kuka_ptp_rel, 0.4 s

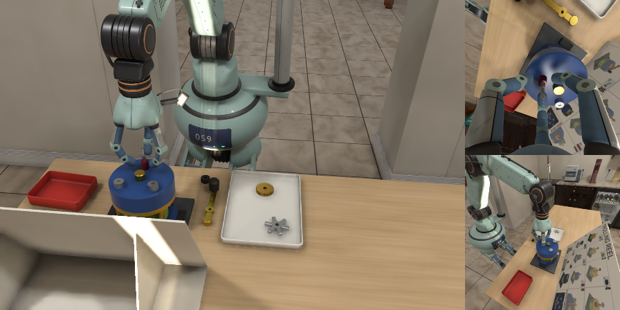R joints -1 21 79 -1 69 -6, 530 2 157, -1 -1 -100, 99 12 -1, 35, tips 0 -26 146, 22 13 147, -22 12 146. Torso joints 158. Base. Camera 1197 334 661, -80 -18 -57, -22 98 0

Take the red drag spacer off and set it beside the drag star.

PTP_REL {A1 0.00, A2 0.50, A3 0.65, A4 -0.01, A5 -1.14, A6 0.01}
GRIP(35.2)
